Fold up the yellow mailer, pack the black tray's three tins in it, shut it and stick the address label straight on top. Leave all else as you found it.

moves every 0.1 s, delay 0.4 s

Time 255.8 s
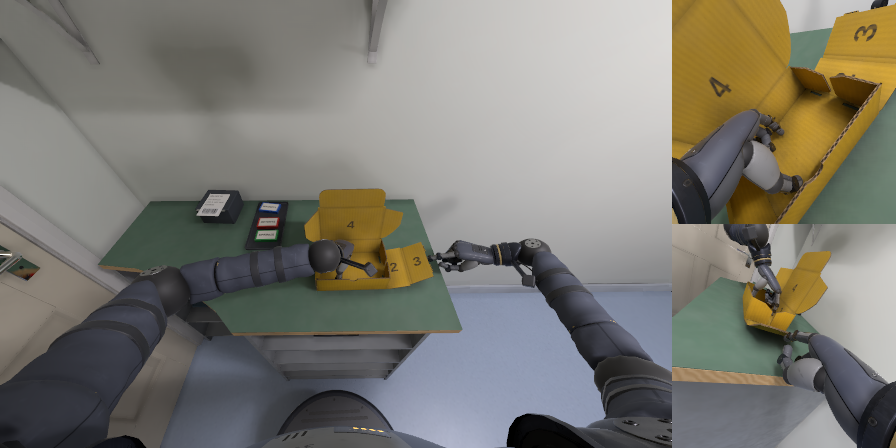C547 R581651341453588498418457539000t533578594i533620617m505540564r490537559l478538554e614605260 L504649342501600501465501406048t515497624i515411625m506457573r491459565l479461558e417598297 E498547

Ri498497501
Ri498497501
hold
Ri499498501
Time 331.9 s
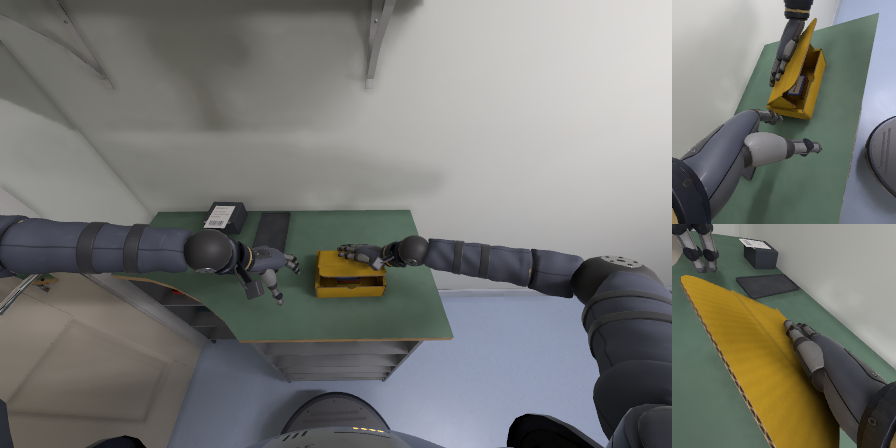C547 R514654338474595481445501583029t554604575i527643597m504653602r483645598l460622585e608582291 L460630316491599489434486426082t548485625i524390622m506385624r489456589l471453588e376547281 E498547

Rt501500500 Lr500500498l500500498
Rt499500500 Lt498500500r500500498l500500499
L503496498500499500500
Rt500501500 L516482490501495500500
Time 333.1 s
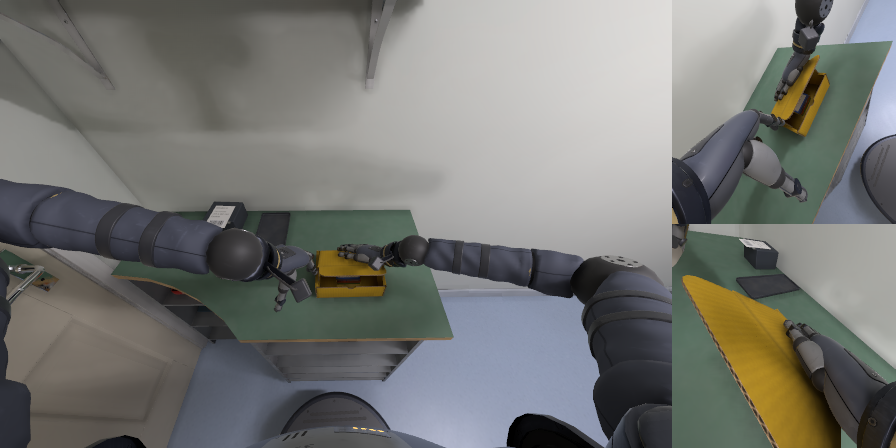C547 R514654338474595481445502583029t554604574i527643597m504653602r483645598l460622585e608583291 L478617308492599489451487414096t515512623i524394624m506393625r490460566l479461559e388543293 E498547

R499496500491501500500 L528524494500490500500
R498494501490500499500t501500500 L514528496500495500500
R498495501489500499500e494490510 L504531498
R498495501489501500500 L499531498
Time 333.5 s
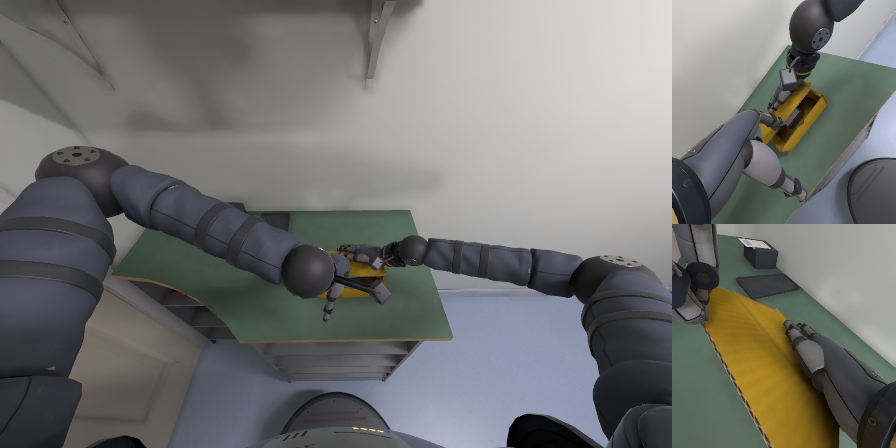C547 R514654338474594479445503584029t555604574i527643597m504653602r483645598l460622585e608582291 L500620306496599487471486405096t515512623i524394624m506393625r490460566l479461559e416546309 E498547

R498495501490501500500 L499531498e504520499
L500531498e505518499
Rr500497503 L500530498e503521498
L499528500e498526496
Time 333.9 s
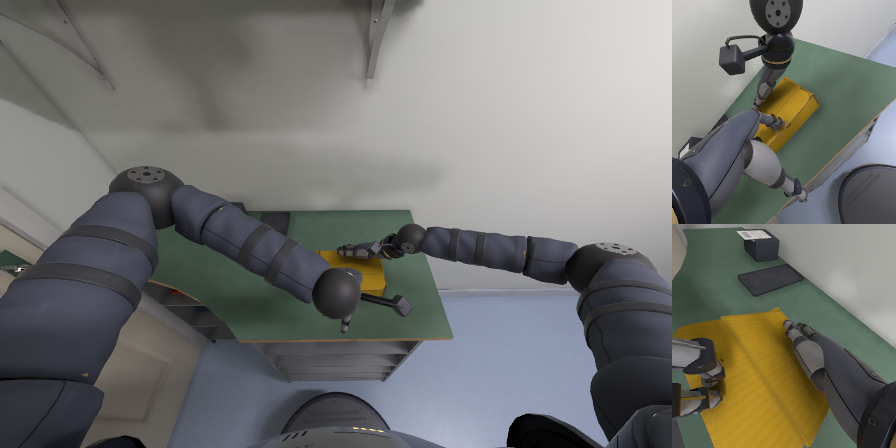C547 R514651338474590465446516583029t556604574i527643597m504653602r483645598l460622585e606579295 L506632304496599487478487403096t515512623i524394624m506393625r490460566l479461559e429556313 E498547

Rr500498501 L499524503e494528494
Rr499501498 L499520505e495523494
Rr499502497 L499518505e494520494
L499514507e493516495
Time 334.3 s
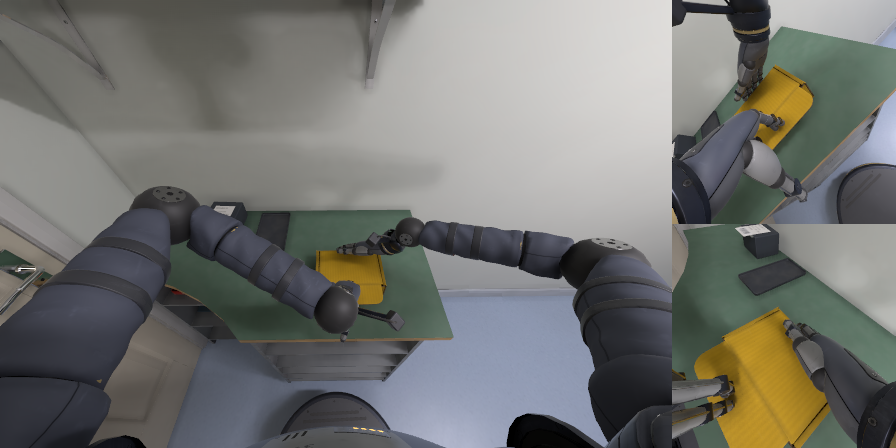C547 R513650338474588459446522582029t556604574i527643597m504653602r483644599l460622585e604578297 L506645304496599487478487403096t515512623i524394624m506394625r490460566l479461559e430564312 E498547

Rr500501500 L498509509m500496500e493511496
L498506510m500494500
Rm501499501 L498505510m500492499
Rr501500500 L498504508i500497499m499490499
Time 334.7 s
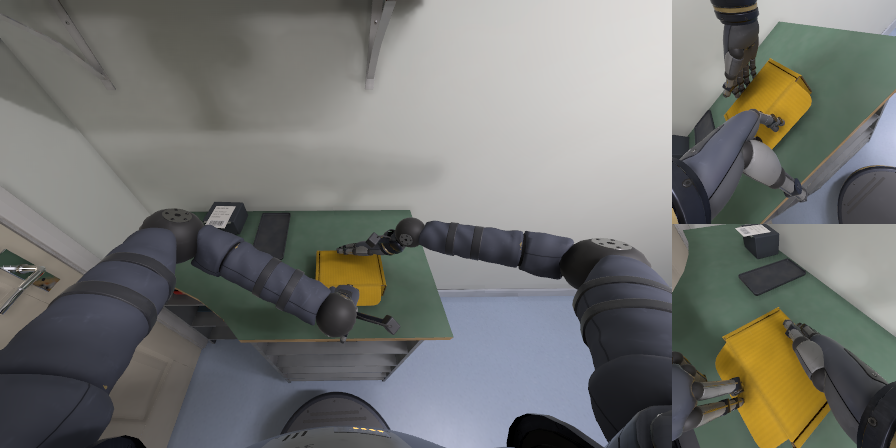C547 R514650338474588460446522582029t556604574i527643597m504653602r482644597l460623585e604578297 L506652306497599488478488403096t515512623i524394624m506397625r490460566l479461559e429574310 E498547

Rm502498502r501498502 Li500496499m499488499
Rm502498503 Li500495498m499487498
Rm502498503r501497503l501499502 Li499494498m499486498
Rm502497503r501497503 Lm499484498
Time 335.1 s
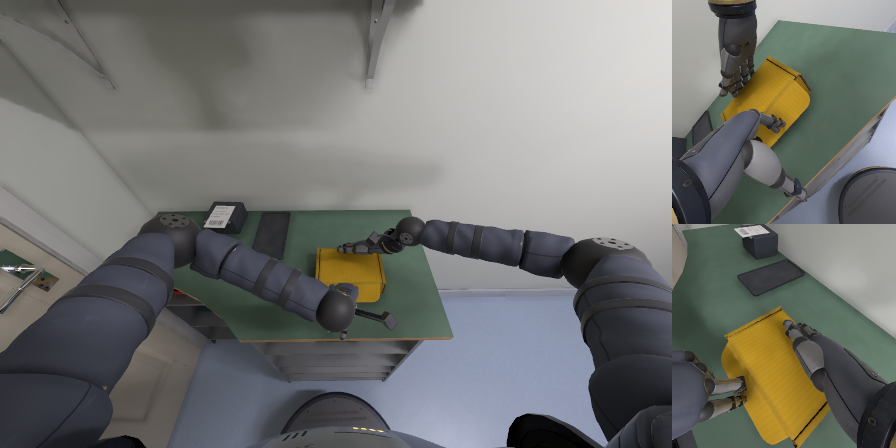C547 R514650339474588460447521582030t556604574i527643597m503655600r482647595l459624584e604578297 L506654308497599488477488403096t515512623i524397625m507400626r490460566l479461559e427577309 E498547

Rm502499501r501497503l501499501 Li499494498m498483497
Rm503498502r501498501l501499501 Li500494498m498483497
Rr501497502 Lm499483496
Rr501498501l501499501 Lm499482496
Rm502498502r502497502 Lm499482495
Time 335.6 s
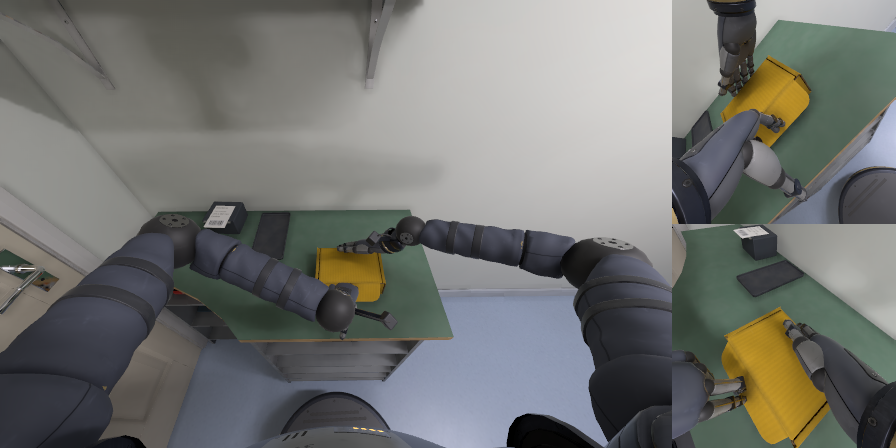C547 R514649339474588461447521582030t556604574i527643597m503654601r482646596l460624585e604578297 L506654308497599488477488403096t515512623i524396625m507399626r490460566l479461559e427577309 E498547

Rr502499500 Lm499482495
Rm502498503r502498500 L499501504m499481495
Rr501500498 L499496497m499481495
Rr501500497 L500490490i500498499m499481495
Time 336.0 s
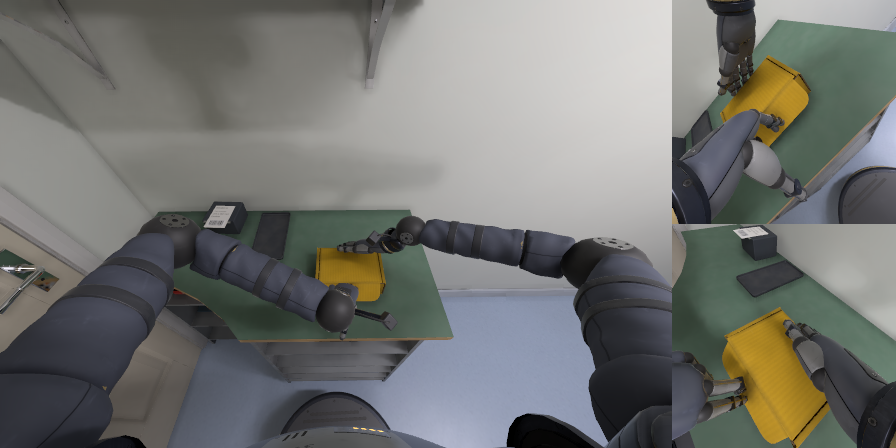C547 R514649339474588461447521582029t556604574i527643597m505654602r482646596l460623585e604578297 L506654308497599488477487403096t515512623i524393624m506397626r490460566l479461559e427577309 E498547

Rm502498503r500501499 L500484486i500501501
Rr499500502 L501480485i500502501m499492497
Rm501497503 L501478486m499498499
Rm500496504r499498502 L500477486m500503501e503488504
Rm500496504r500499501l500499501 L500477486m501512504e505487504
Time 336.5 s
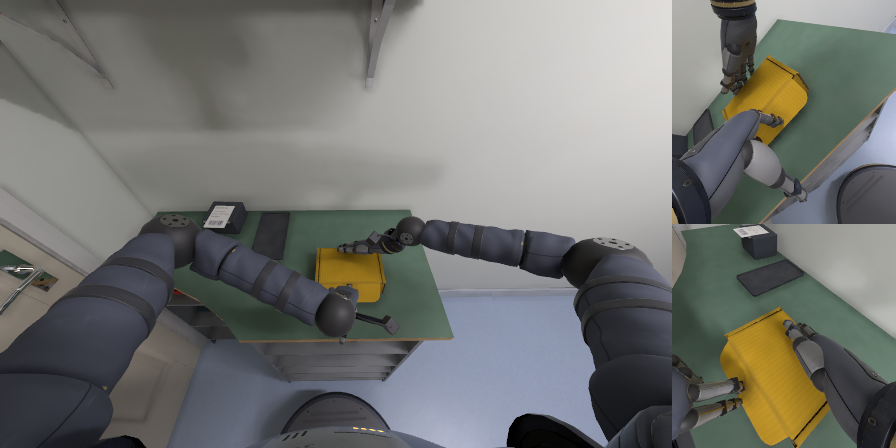C547 R514650338474588460447521582030t556604574i527643597m505655600r483646594l460623584e604578297 L505651304497599487478487403096t515512623i523392624m506384623r490460566l479461559e427577309 E498547

Rm499496503l499500500 L500480487m501513504
R500503497498500499500m499498501l499501499 L500488493
R500503497m499498500 Lm501505501
Rm498499499 L500500500
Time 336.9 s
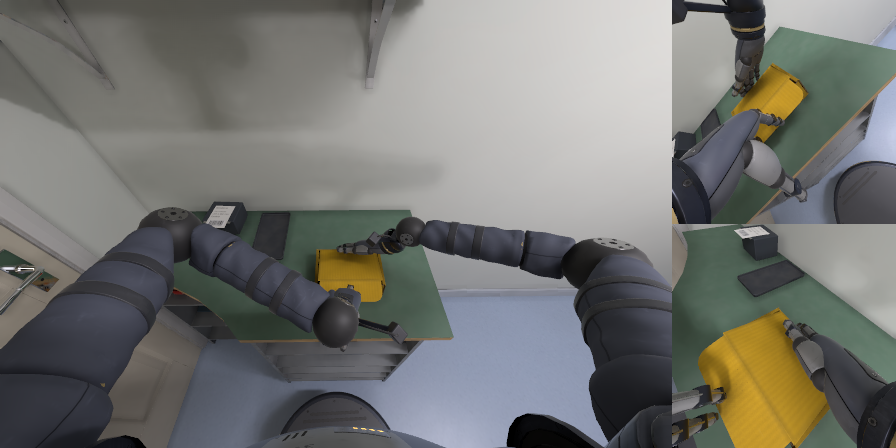C547 R513650338474588461447521582029t556604574i527643597m506653603r482645597l461622586e604578297 L506642298497599487478487403096t515512623i523394624m505381622r490460566l479461559e428574310 E498547

Rm498499499 Lm500501500
Rm498498500
Rm499499500
hold
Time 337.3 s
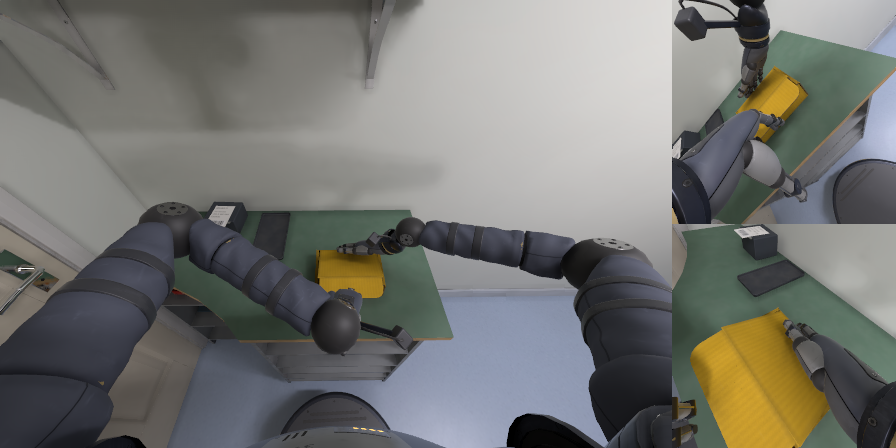C547 R513650338474588460447521582029t556604574i527643597m506653603r482645597l460623585e604578297 L506638295497599487478487403096t515512623i523394624m506393625r490460566l479461559e429571311 E498547

R500500500m500501499
Rm500500501 L500502500
R498498500498501500500m500499502 L499510502
R497497500496501500500 L497516505500501500500
Ri499499501m501500501 L497515509
Rm501501500 L498509513
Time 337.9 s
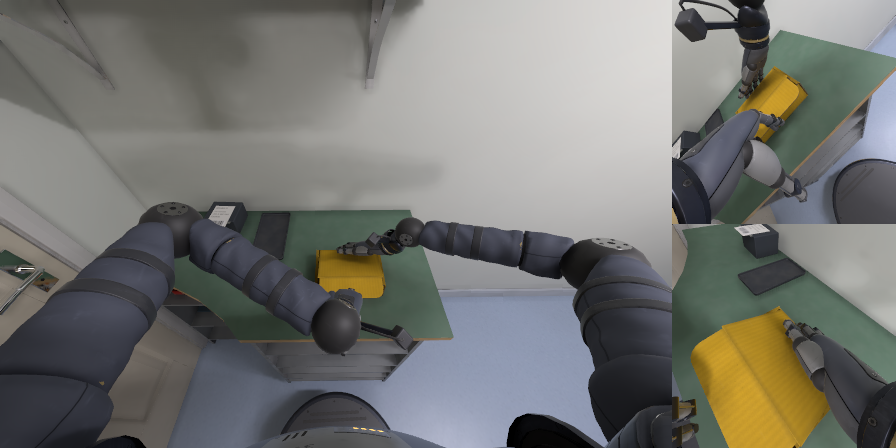C547 R513650338474588459447522582029t556604574i527644596m504652601r482645597l460623585e604578297 L506638295496599487478486403096t515512623i523394624m506394625r490460566l479461559e429571311 E498547

L498504515
Rm501499502 L499501517m500495499
Rm501499501l501499501 L500500518m500493499e495493501
Rm502499501 L499500519m499491499e496492501
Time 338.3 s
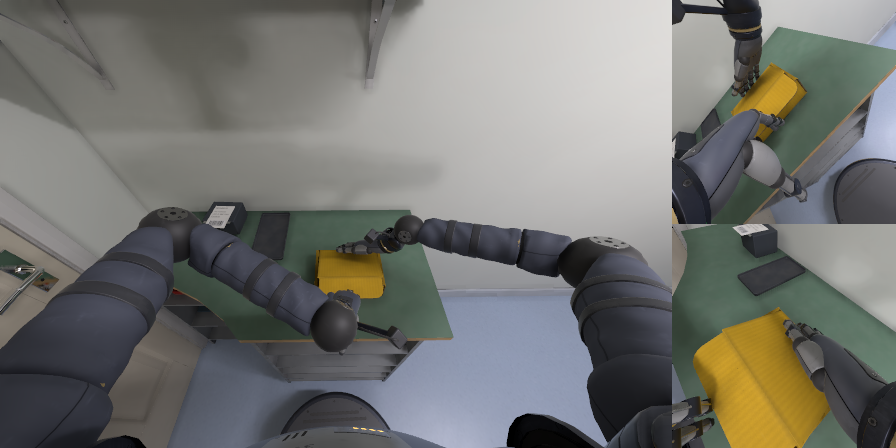C547 R513649338474586457448525581029t556604574i527643597m504652602r482645597l460623585e603578298 L505643297496599487477486404096t515512623i523394624m506396626r490460566l479461559e428574310 E498547

Ri500499501 L499500519m499490498
Rm502499502r500499501 L499500519m499489498
Rl501498502 L499499518m499489498
Ri501498502 L499499517m499489497
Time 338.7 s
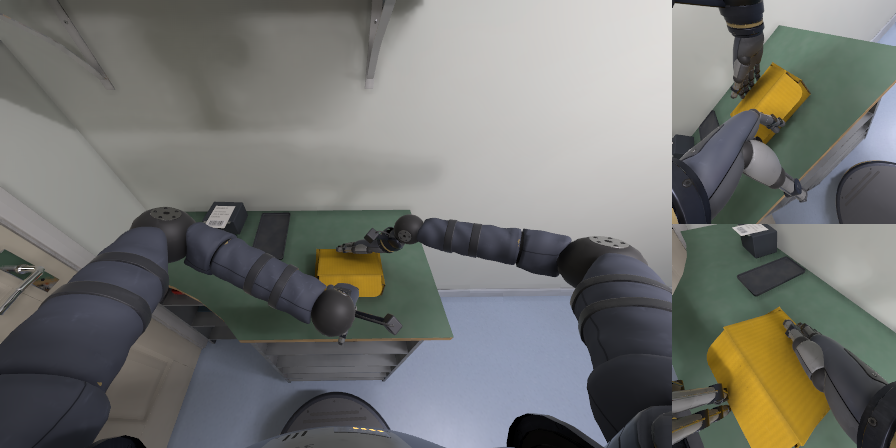C547 R513649338473586457448525582030t556604574i526644596m503654601r482645597l460624584e603578298 L505645303496599486477486404096t515512623i524396625m507400626r490460566l479461559e426573310 E498547

R499501498i501498503m502498502 L500500511
Rm502499502l501498502
Rm502498502l501499502 L500499502
hold
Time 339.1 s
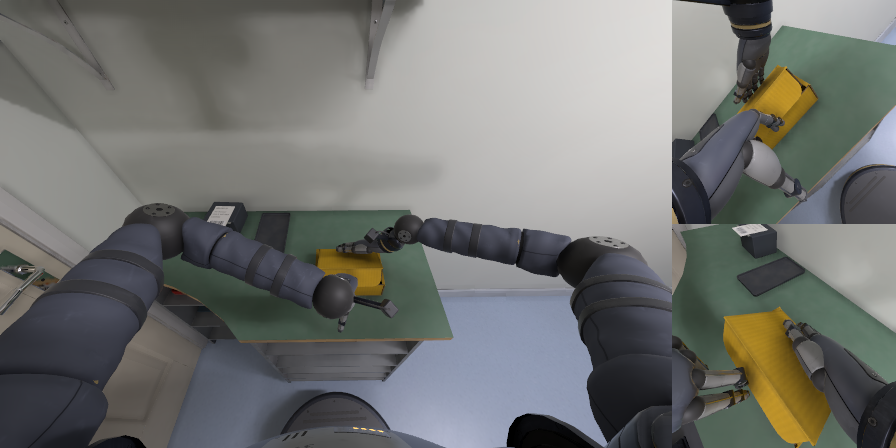C547 R513649338473586457448525582030t556604574i526644596m504655601r482645597l460623584e603578298 L504645310496599486477486404096t515512623i524394624m507395626r490460566l479461559e424571310 E498547

Rm502498503l501498502 Lm500496499
Rl501498502
Ri500499502
Rm501498502 Lm500497499
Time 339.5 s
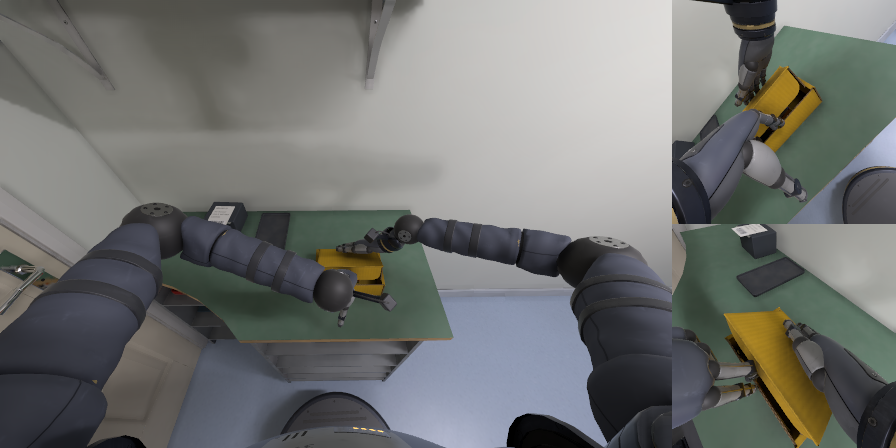C547 R513649338473586457448524582030t556604574i527644596m504654601r482645598l460623585e603578298 L504645313496599487477486404096t515512623i524394624m506391625r490460566l479461559e424571310 E498547

R500503497501500499500i500500501
R500507496507500499500i500499501
R500511495513499500500 Lm500498499
R501513495515499500500i500498502
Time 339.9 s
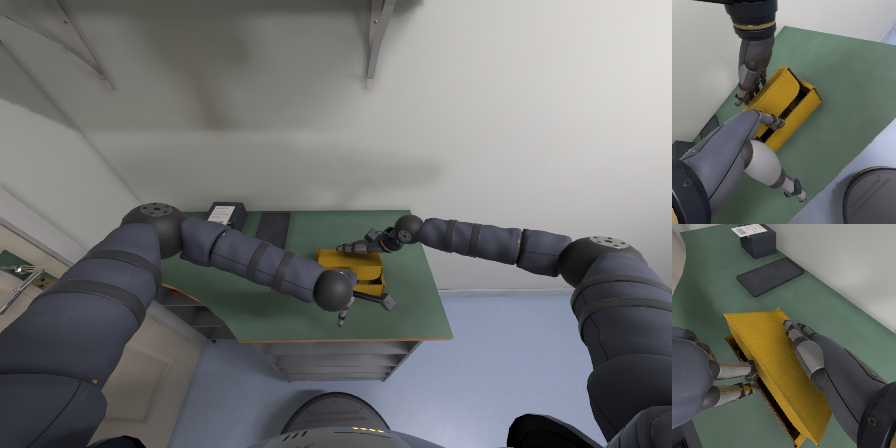C547 R513649338473586457448524582030t556604574i527644597m505654601r482644598l460622585e603578298 L504645313496599487477486404096t515512623i524394624m506392625r490460566l479461559e423571310 E498547

R501513495516500500500i500499501m500498501
R501513495516500500500i500498502 L500499501500501499500m499497500
R502514496516499499500i500499501 Lm499497500
R502515497516499499500i500498502l500500501 L500500499500500500500
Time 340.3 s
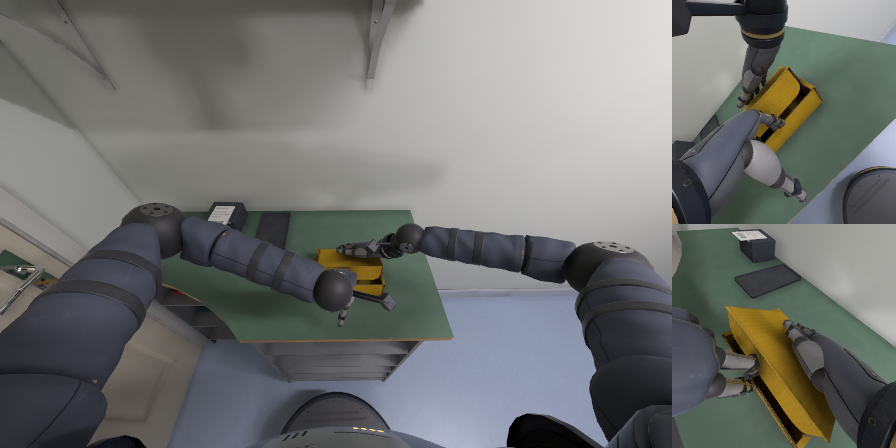C547 R513652338473591470448513585030t556604574i527644597m505653602r482644598l461622586e605579296 L504645313496599487477486404096t515512623i524394624m507393625r490460566l479461559e424571310 E498547

R503515498515500500500i501499500m499501500l499501499 L499498497
R503511498509500500500i501499499 L491493490
Ri501499499m500501499 L486490484m499494498
R501504498i500500498m500501499l500502498 L490493487m500499499e486514493
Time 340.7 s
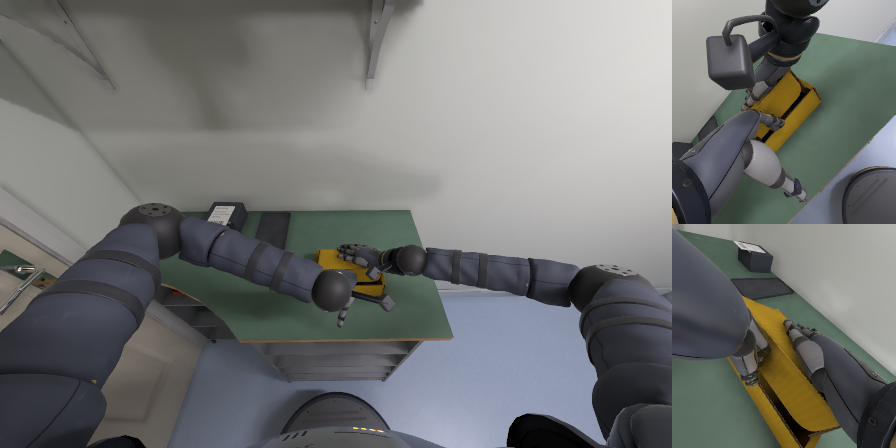C547 R513656339473596490448494585028t555604574i526643598m505651603r482644598l461621587e608586289 L504645312497599486476486404096t515512623i524394624m506395626r490460566l479461559e423571309 E498547

Ri500501497l499502497 Lm500502500e487533487
Ri500502496l499502497 Lm501503501e489541483
Ri500502495l500500499 L500500500e491541481
Ri501503494l500501498 Le494540479
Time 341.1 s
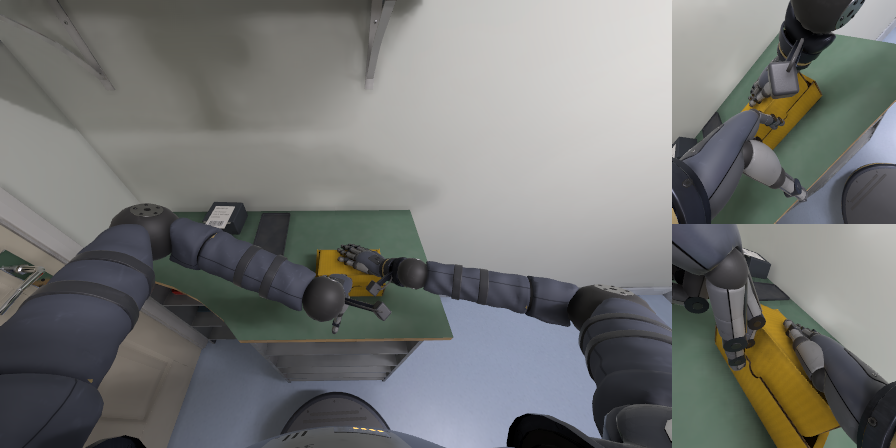C547 R514659339472596504448482584028t556604574i527643598m504653603r482644598l461621588e609592284 L500643307497599487476487404096t515512623i524394624m506390625r490460566l479461559e420571309 E498547

Ri500502495 Le497539477
R500503499500500500500t500499501i500499502l499502497 Le500538475
Le502537474
Le505535473
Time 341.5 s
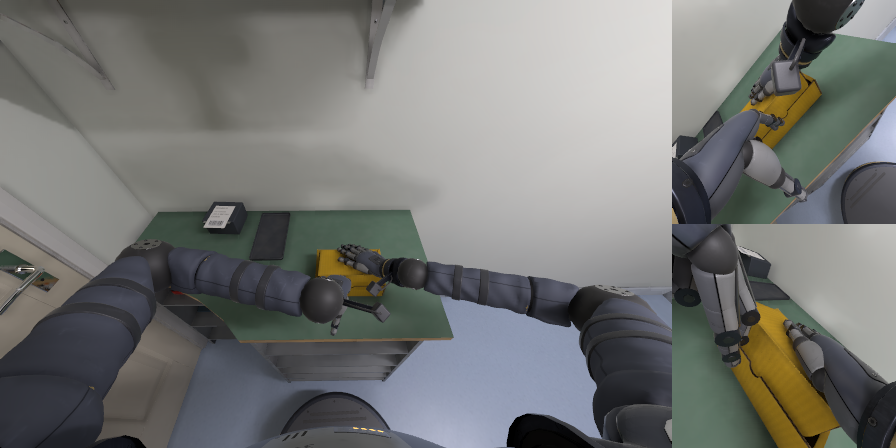C547 R514659339473596504448482584030t556604574i527645595m504654602r482644598l461622587e609592284 L500642307497599487476486404096t515512623i524394624m507393625r490460566l479461559e416586302 E498547

Rt500500501i500499502l499502496 Le508534472
Rl499502496 Le510532471
Rt501500500l499502496 Le512530470
R501502499l499502495 Le515528469
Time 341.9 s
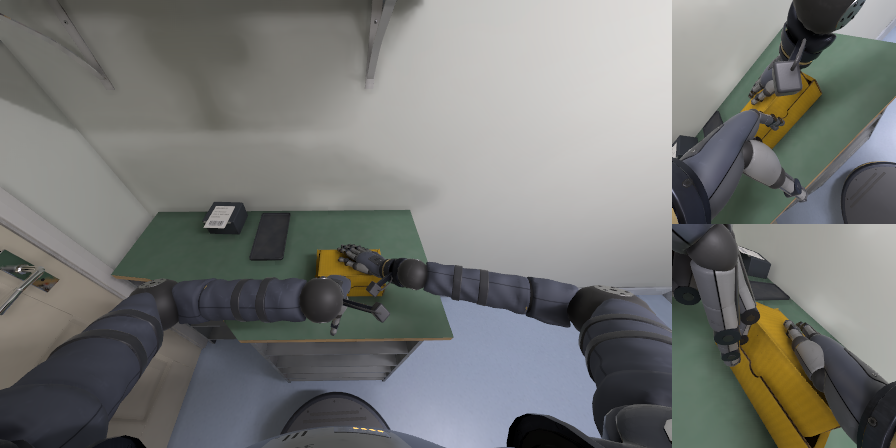C547 R514659339473596504448482584030t555604575i527645595m504654602r482644598l460622587e609593284 L500642307497599487476486404096t515512623i524394624m507393625r490460566l479461559e415603292 E498547

Rt502499500i500500499l499503494 L497499500500500500500t500496501i500504501m500504500e513525470
Rt502499500l499503494 L481494497t500489501i500512501m500512500e494512477
R500502500501500499500t501500500i500499501l500502497 L464489495t500489501i500513501m500512500
R499506501507500499500t499500500l500501499 L452486497t500488500i500511500m500512500
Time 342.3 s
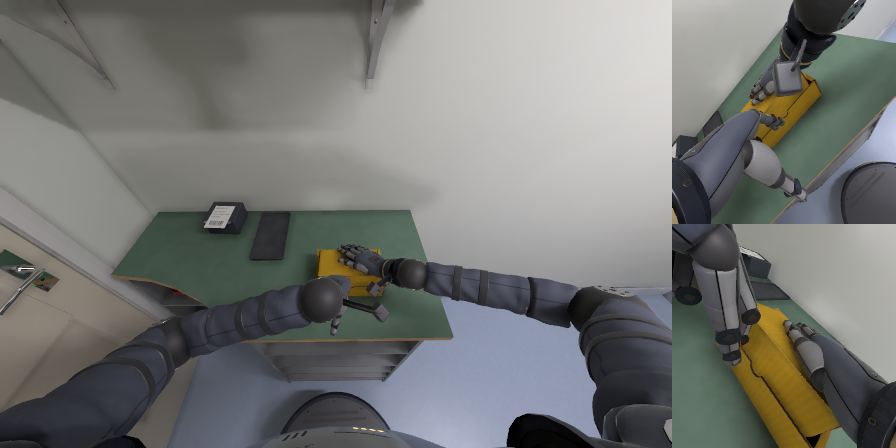C547 R514659339472596504448482584030t555604575i527644596m504654602r482644598l460623586e609593284 L500642307497599486476486404096t515512623i524394624m507393625r490460566l479461559e419616279 E498547

R499509502514500500500 L447486501t500489500i500511500m500512500
R502507501517500500500t500500501 L447486503t500488500i500511500m500512500
R505503498517500500500e502522472 L449487505501500500500t500487500i500511500m500512500
R506504492516500500500t498501500 L449490509505499500500t500489500i500511500m500512500
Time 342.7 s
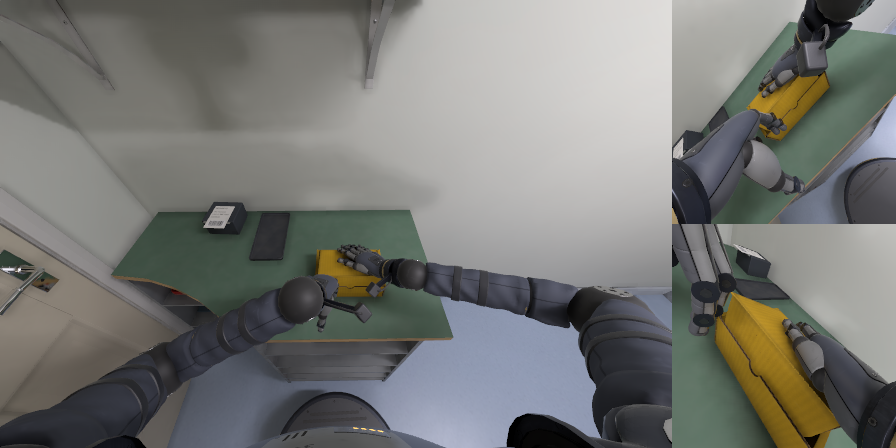C547 R513659339473596504448482584031t557603574i527644595m504654602r482644598l459624584e608593283 L492640306497599486476486404082t515502624i523406626m507404625r490460566l479461559e416622269 E498547

R507508489514500500500t499500500 L449493514509498499500t500490500i500512500m500512500
R505510491509500500500t498500500 L451498520514498498500t500491500i500511500m500511500
R503511495 L454503525518497498500t500491500i500506500m500505500e457465458
R501511499502499500500 L456507529521497497500t500497500i500503500m500504500
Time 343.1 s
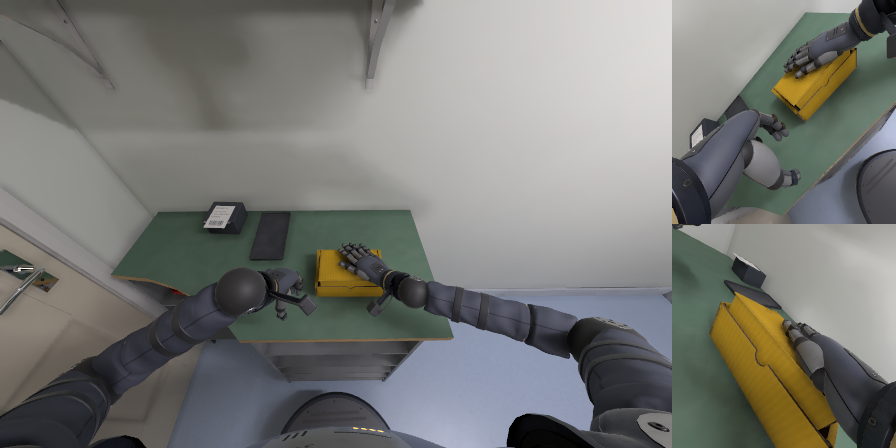C547 R515661340473592528448462577030t557603575i527644597m504654602r482644598l459625583e609602273 L467633307497599488476488404050t515486625i523421626m507420625r490460566l479461559e396615261 E498547

R501511500t502500499 L457508531522497497500m500501500
R501508499t503500499 L457508531522497497500t501496499i500504499m500504499r500499499
Rm500499501 L458508531523496497500t500498500i500501500m500501500r500499500
L458509532523496496500
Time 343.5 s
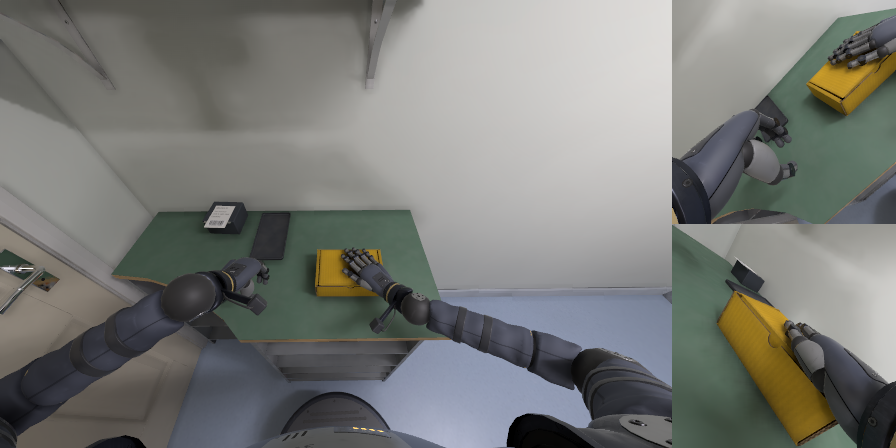C547 R517665338473589537448454572030t554604575i527644597m504654602r482644598l459625583e609609264 L446633318500599511480510403027t515475625i523433626m507432625r490460566l479461559e376601246 E498547

R501505500t499500501i500499501 L458510532522497496500m500499500
L458510532522497497500
Ri500499502m501498502r501499502 L458510531523496497500
Rt498500501 L457510531522496497500
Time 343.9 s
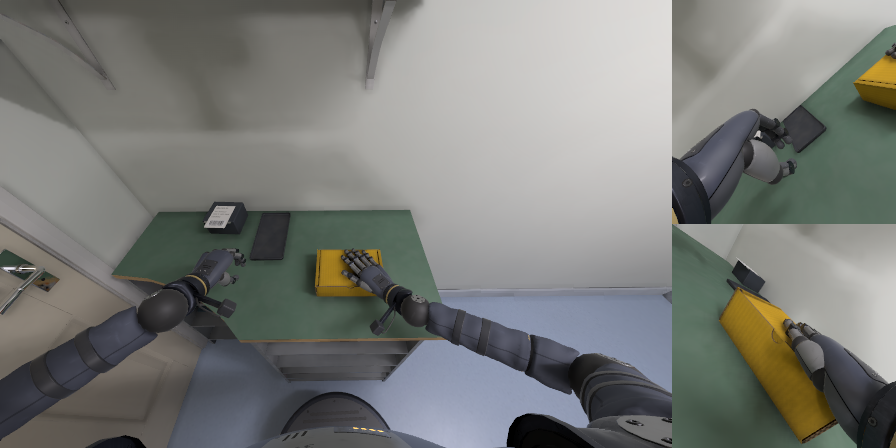C547 R517666338472588538448453571030t557604573i527644596m504654601r482646596l459625583e608611262 L428636332503590543485543411023t515473624i523435625m507435625r490460566l479461559e369592232 E498547

L457511531522496497500
Rm501498503r501498502 L459512533522497497500
Rr501497503 L463514533520497497500e561534549
Rr501498502 L475513534515497498500
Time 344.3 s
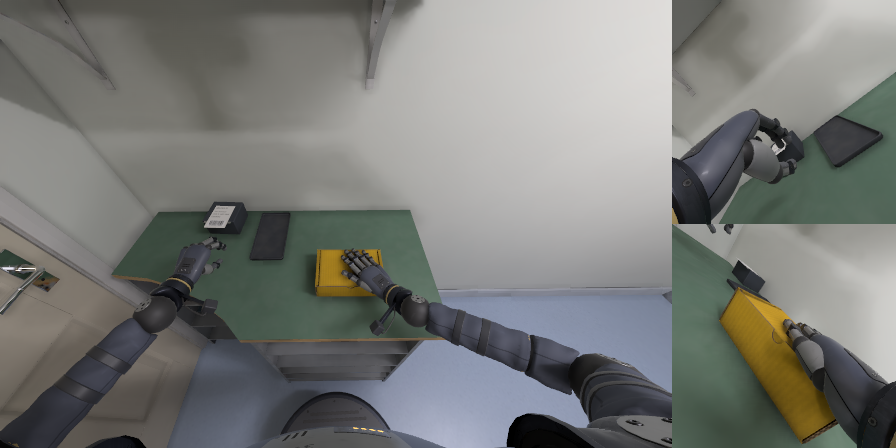C547 R517666338472588538448453571030t556604574i526644596m504654601r482646597l459625583e608611262 L409639347505571570492570429024t515473625i523434626m507434625r490460566l479461559e381608221 E498547

Rm500498502r501499501 L486514533509498499500
L495514532
Ri500499500 L499513529
L501508518500500500500
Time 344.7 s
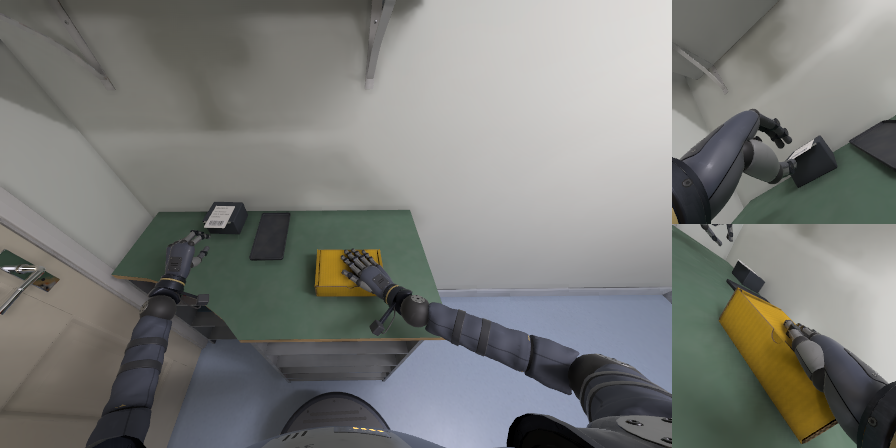C547 R516666338472588538448453571030t555604574i527644597m505654602r482645597l459625583e607611262 L391643361503547588498588453024t515473625i523434626m507434625r490460566l479461559e410630231 E498547

Ri500499500
Ri501500499r501498502 L500501500
Ri501500498
Ri501500498m500498502 L500501501
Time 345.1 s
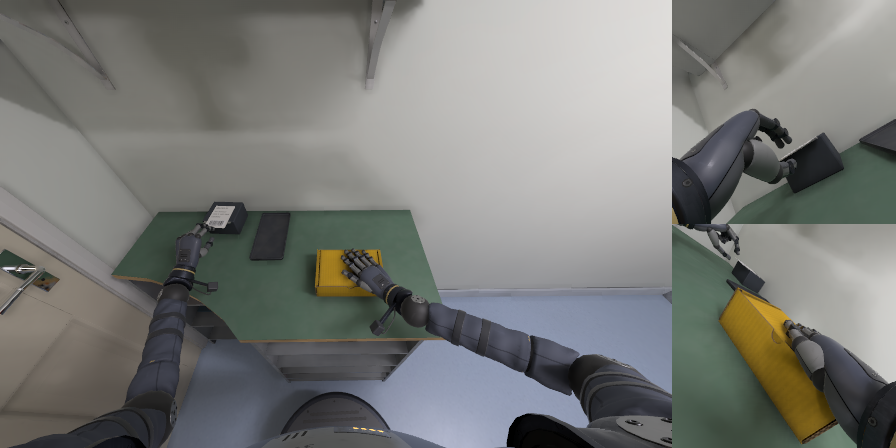C547 R516666338472588538448452571029t555604574i527643597m505654602r483645597l459625583e608611262 L389648374503542591499591458024t515473625i523434626m507434625r490460566l479461559e416629251 E498547

Ri501501497r500499501
Ri501502496
Ri501502495
Ri501503494r500499502
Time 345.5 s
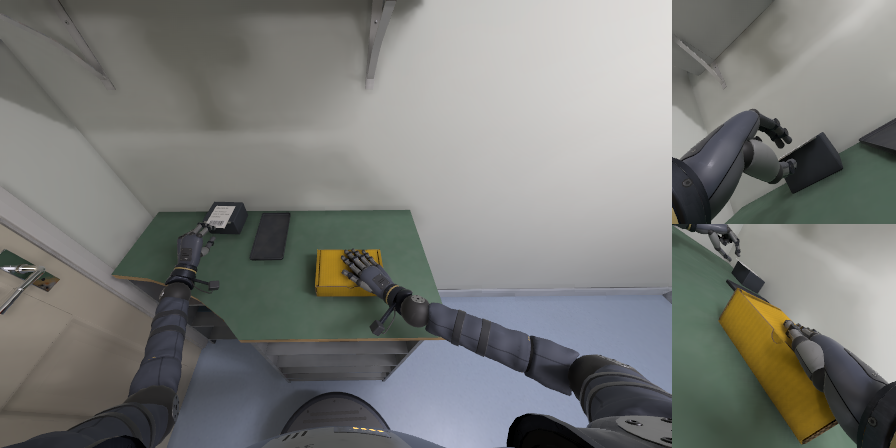C547 R516666338472588538448452571029t555604575i527643598m505653602r483645597l459625583e608611262 L389649374503542591499591458024t515473625i523434626m507434625r490460566l479461559e416629253 E498547

Ri501503493
Ri501503494r500498502 L499500501
Ri500500499 L499501501
Ri499498504
Ri499498504
Ri499497504
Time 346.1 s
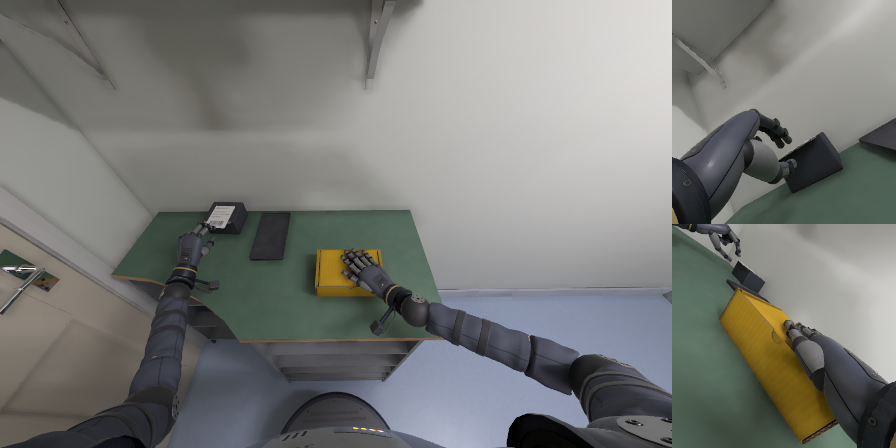C547 R516666338472588538448453571031t555604574i528646594m504654601r482645597l459625583e608611262 L389649374503542591499591458024t515473625i523434626m507434625r490460566l479461559e416629253 E498547

hold
R502499499499501499500i500499501m500498503 L500500504
R503488496496501500500 L500501510
R510481497495496498500 L500501514
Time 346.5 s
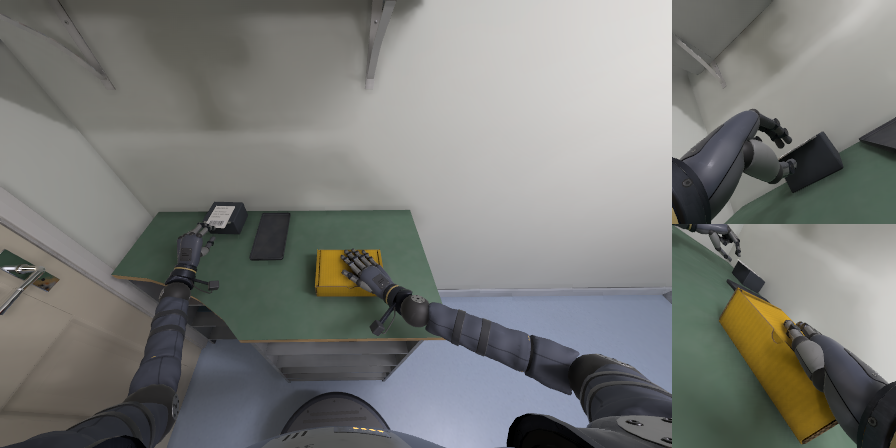C547 R516666338472588538448453571030t555604574i527645595m504654602r482645597l459625583e608611262 L389649375503542591499591458024t515473625i523434626m507434625r490460566l479461559e416628253 E498547

R525480502495487495500t501500500m500500499r500501500 L500500514
R534484506495482495500m500501498r500501499 L499500513
R533488507497483496500m500502498 L500500510
R529491507498485496500 L500501508
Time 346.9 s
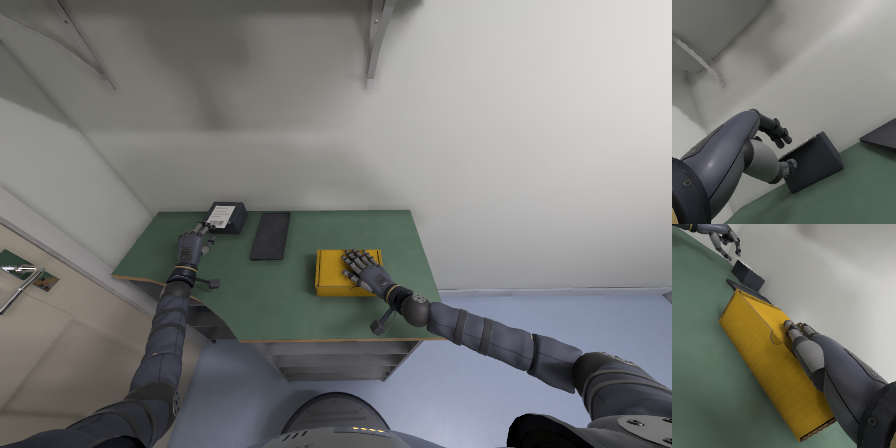C547 R517664337472589536449455573029t555604575i527644597m504652603r483644598l459625583e609609263 L389649376503542591499591458024t515473625i523434626m507434625r490460566l479461559e416628255 E498547

R527493507497486496500t501500500r500499500 L500501507
R529492508497485496500r500499500 L499500505
R530492508498484495500t499500500r499504495e497453523
R531492508497484495500e495462518
